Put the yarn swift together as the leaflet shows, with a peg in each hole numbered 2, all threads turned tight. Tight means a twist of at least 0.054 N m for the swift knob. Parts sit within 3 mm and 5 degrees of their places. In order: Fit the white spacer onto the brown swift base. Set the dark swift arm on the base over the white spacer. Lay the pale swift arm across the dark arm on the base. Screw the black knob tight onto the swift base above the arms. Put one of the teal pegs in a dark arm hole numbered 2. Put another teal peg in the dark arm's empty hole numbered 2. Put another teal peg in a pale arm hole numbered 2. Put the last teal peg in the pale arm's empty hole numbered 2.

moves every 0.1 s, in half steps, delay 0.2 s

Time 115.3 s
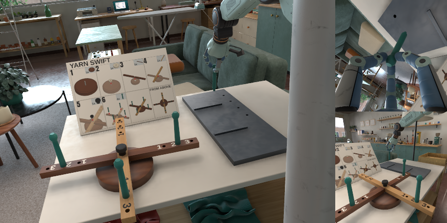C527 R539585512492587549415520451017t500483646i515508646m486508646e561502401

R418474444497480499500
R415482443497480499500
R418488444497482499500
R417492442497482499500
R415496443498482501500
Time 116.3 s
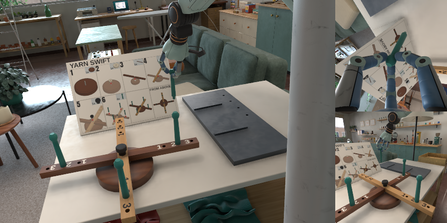C527 R492579480478588542437520425017t500483646i515508646m486508646e545487385

R415500443497480499500
R415500443497480499500
R414502441498482501500
R417504442498484501500
R417506442500484500500m513491492
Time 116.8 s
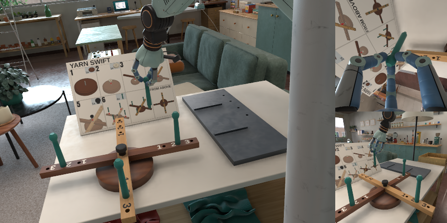C527 R469579464471589537451519415017t500483646i515508646m486508646e536487380

R424508448500488500500
R430510453498492501500
R446512464
R460510473500498500500
R478506483
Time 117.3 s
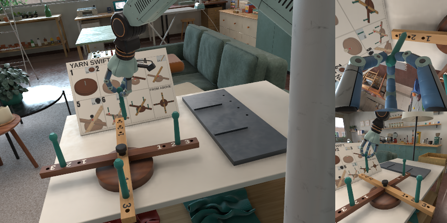C527 R449581451468589533460519410017t500483646i515508646m486508646e527491376

hold
hold
hold
R500502500
R502508499
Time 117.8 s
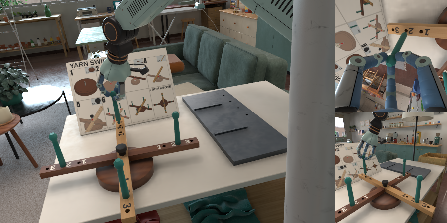C527 R446582449468589533460519410017t500483646i515508646m486508646e525492375

R503510501
R501510502
R500510500
R500510500
R500510500
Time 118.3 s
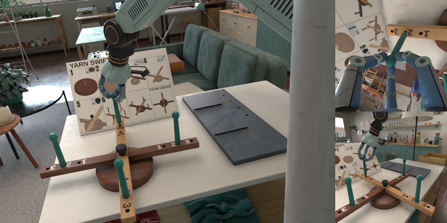C527 R446584449468589533460519410017t500483646i515508646m486508646e525493376

R500510500
R500510500
R500510500
R500510500
R502510499
